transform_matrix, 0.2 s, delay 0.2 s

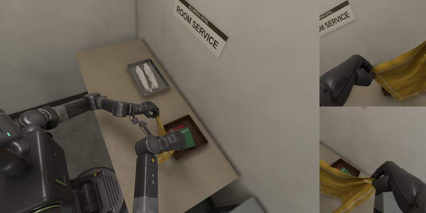R 574 -112 1159, 28 1 -96, 96 2 28, 0, tips 9 51 119, 17 53 124, 3 56 126, -12 49 122, -27 52 110. L 572 89 1080, 40 -25 -88, -91 -20 -36, 0, tips 14 -50 120, 18 -57 125, 4 -52 124, -13 -50 122, -28 -52 109. Base. Camera 325 -314 1875, 31 47 -82, 89 -45 8
right matrix: -0.021 0.959 0.282 0.574 1.000 0.019 0.011 -0.112 0.005 0.282 -0.959 1.159; gripper: 0.000; thumb: 0.009 0.051 0.119; index: 0.017 0.053 0.124; middle: 0.003 0.056 0.126; ring: -0.012 0.049 0.122; little: -0.027 0.052 0.110
left matrix: 0.084 -0.912 0.402 0.572 -0.948 -0.197 -0.250 0.089 0.307 -0.360 -0.881 1.080; gripper: 0.000; thumb: 0.014 -0.050 0.120; index: 0.018 -0.057 0.125; middle: 0.004 -0.052 0.124; ring: -0.013 -0.050 0.122; little: -0.028 -0.052 0.109
base: 0.000 0.000 0.000

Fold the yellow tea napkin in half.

right matrix: -0.164 0.952 0.257 0.575 0.985 0.170 -0.003 -0.113 -0.046 0.253 -0.966 1.141; thumb: 0.019 0.069 0.109; index: 0.019 0.038 0.118; middle: 0.005 0.046 0.121
left matrix: -0.036 -0.948 0.317 0.574 -0.991 -0.006 -0.131 0.102 0.126 -0.319 -0.939 1.101; thumb: 0.019 -0.069 0.110; index: 0.019 -0.039 0.117; middle: 0.004 -0.047 0.121
